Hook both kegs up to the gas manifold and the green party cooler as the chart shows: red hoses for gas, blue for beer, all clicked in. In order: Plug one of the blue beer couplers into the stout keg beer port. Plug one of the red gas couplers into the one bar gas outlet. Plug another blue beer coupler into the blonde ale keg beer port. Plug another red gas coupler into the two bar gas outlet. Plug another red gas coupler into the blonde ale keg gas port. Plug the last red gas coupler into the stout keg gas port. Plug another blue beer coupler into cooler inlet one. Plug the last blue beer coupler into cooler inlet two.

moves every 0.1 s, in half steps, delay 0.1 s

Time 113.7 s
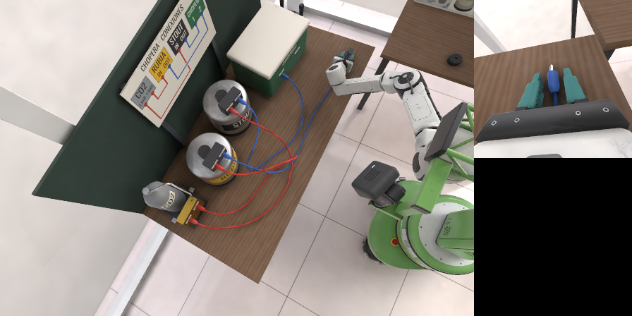C572 R591856483541552575588500452038e626783395

hold
hold
hold
hold
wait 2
R500488498
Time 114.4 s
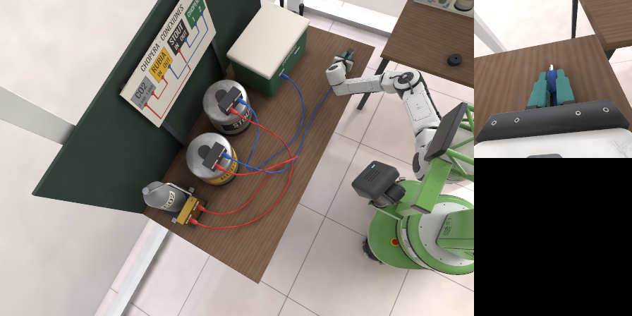C572 R591856483541552575588500452017e626783395

R499472494
R495442491
R488422487500498500500e526448515
R474424487500486500500
R460444489500474500500
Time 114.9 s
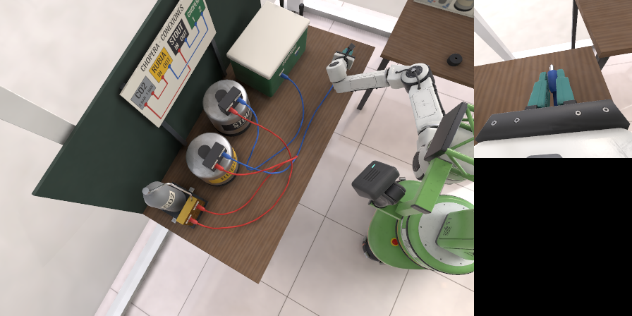C572 R589844480539553576589500454017e630776397

R451470494500466500500
R449486498500462500500
R449494498500460500500
R449494496500460500500
R449498494500462500500
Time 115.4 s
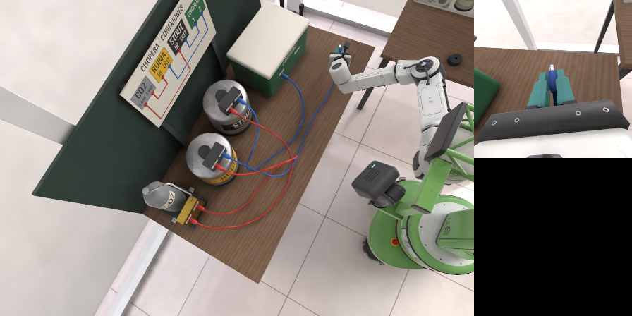C572 R576838479513552584599499485017e636768398

R449496496500462500500e521510493
R447496496500460500500e519512494
R449496494500460502500
R449494492500462502500
R449496492500462500500
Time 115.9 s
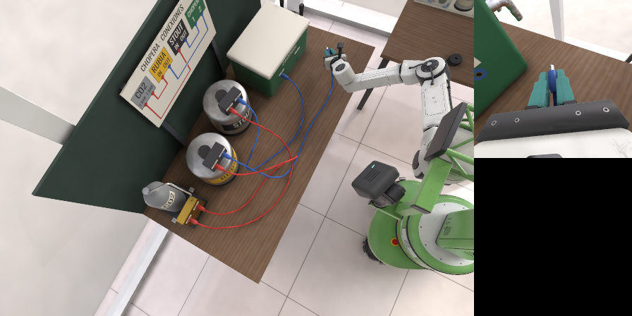C572 R562837477483552583598500521017e641768397

R449496492500460500500
R451494492500460500500
R451494492500460500500
R451494492500462502500
R450496490500462502500
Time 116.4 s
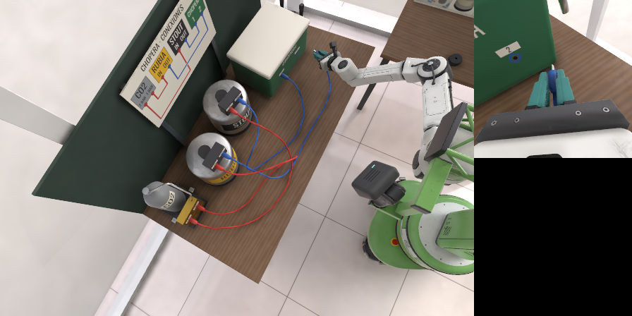C572 R549836475457552574586499551017e641767397

R450496490500462500500
R453496492500462500500
R461496491500466500500
R473496493500476500500
R483498496498486500500
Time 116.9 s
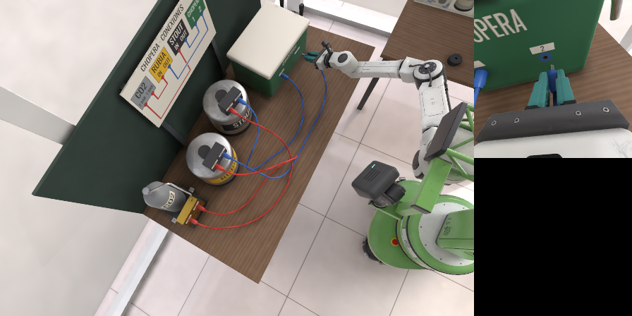C572 R536835473434552553562499578017e639772397

R492498497
R498498498
hold
hold
R497500504
R491502509500498502500
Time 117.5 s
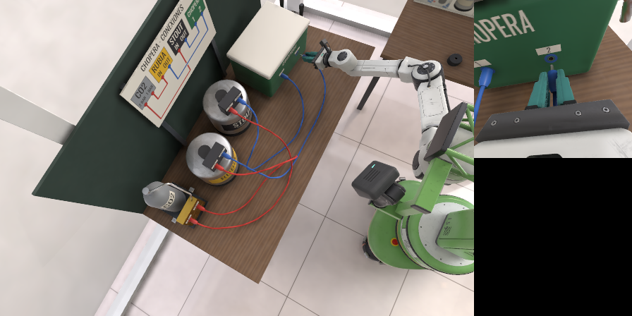C572 R534835472431552550559500581017e638772397

R487502510
R487500510
R485498510
R485498510
R483498510
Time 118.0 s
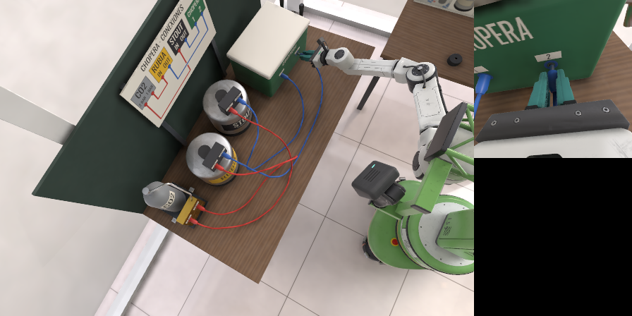C572 R531835475431552550558500581017e634775397

R485498512
R484498514
R482500514
R484500514
R485500512502502500500
